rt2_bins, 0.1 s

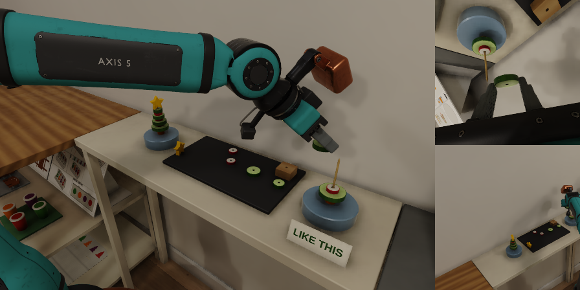R 446 -395 161, 50 -53 -69, 73 68 1, 39. Camera -76 -454 429, 76 43 -49, 48 -87 -3

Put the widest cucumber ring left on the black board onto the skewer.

0 124 122 126 128 128 128 186
